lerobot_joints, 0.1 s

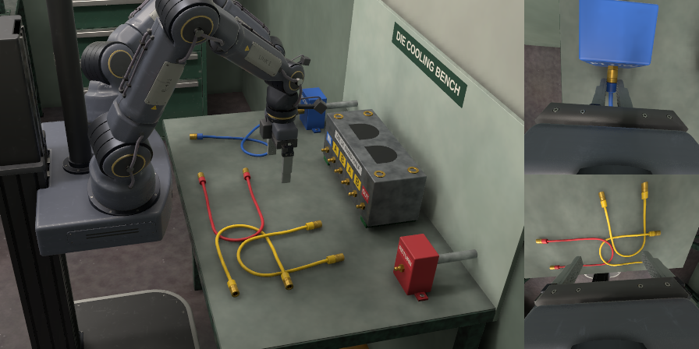R joints -11 24 1 111 -26 53 29, 415 -164 224, 0 0 -100, 0 -100 0, 110. L joints 29 55 12 75 -43 29 6, 621 377 57, 35 0 -94, -1 -100 -1, 18. Torso joints 527. Base. Camera 42 -1366 1034, 22 80 -56, 97 -25 3
{"right_j1.pos": -10.9, "right_j2.pos": 23.7, "right_j3.pos": 0.9, "right_j4.pos": 110.8, "right_j5.pos": -25.5, "right_j6.pos": 52.5, "right_j7.pos": 28.6, "right_grip.pos": 100, "left_j1.pos": 28.5, "left_j2.pos": 55.5, "left_j3.pos": 12.4, "left_j4.pos": 75.3, "left_j5.pos": -43.0, "left_j6.pos": 28.6, "left_j7.pos": 6.0, "left_grip.pos": 16, "t1.pos": 527.5, "forward.pos": 0.0, "left.pos": 0.0, "turn_left.pos": 0.0}

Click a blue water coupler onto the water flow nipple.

{"right_j1.pos": -10.8, "right_j2.pos": 23.8, "right_j3.pos": 0.9, "right_j4.pos": 110.8, "right_j5.pos": -25.5, "right_j6.pos": 52.5, "right_j7.pos": 28.6, "right_grip.pos": 100, "left_j1.pos": 29.0, "left_j2.pos": 55.5, "left_j3.pos": 13.0, "left_j4.pos": 75.1, "left_j5.pos": -42.5, "left_j6.pos": 29.0, "left_j7.pos": 5.5, "left_grip.pos": 32, "t1.pos": 527.6, "forward.pos": -0.4, "left.pos": -0.1, "turn_left.pos": 0.0}
